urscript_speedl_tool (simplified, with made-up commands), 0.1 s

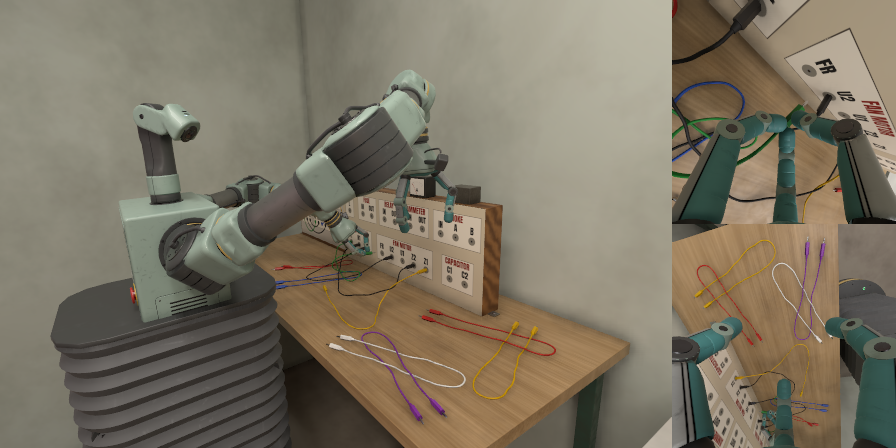R 158 179 735, 6 100 -1, -98 7 18, 95, tips 0 -56 146, 48 28 147, -47 28 147. L 68 412 1244, 58 80 16, 77 -60 22, 6, tips 0 17 147, 8 -1 142, -8 -1 142. Base. Camera 1330, -1 24 97, 100 6 0

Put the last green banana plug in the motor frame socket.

right: speedl(in_tool([0.000, 0.000, 0.000, 0.00, 0.00, 0.00]), a=5)
right: rq_move(84)
right: set_thumb([0.000, 0.000, 0.000])
right: set_index([0.000, 0.000, 0.000])
right: set_middle([0.000, 0.000, 0.000])
left: speedl(in_tool([0.002, 0.012, 0.053, -0.01, 0.32, -0.49]), a=5)
left: rq_move(255)
left: set_thumb([0.000, 0.000, 0.000])
left: set_index([0.000, 0.000, 0.000])
left: set_middle([0.000, 0.000, 0.000])
set_base([0.000, 0.000, 0.00])
